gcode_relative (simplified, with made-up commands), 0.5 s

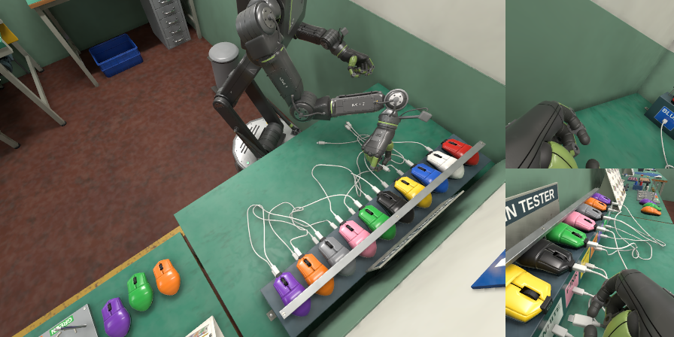R 557 -354 100, 45 -27 -85, -50 -87 0, 2, tips 15 34 106, 18 58 109, 6 45 63, -11 43 56, -22 42 51. L 403 71 90, 50 -72 -48, -82 -57 0, 9, tips 18 -29 106, 17 -64 108, 6 -43 74, -10 -41 66, -22 -39 59. Base. Camera 358 -887 855, -24 42 -87, 91 41 -5

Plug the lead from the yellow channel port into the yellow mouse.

T1 G91 G1 X13.9 Y-11.9 Z-1.1 A-0.2 B4.0 C-7.9 S0.0
T2 G91 G1 X0.4 Y0.0 Z-0.2 A0.0 B0.0 C0.0 S9.2
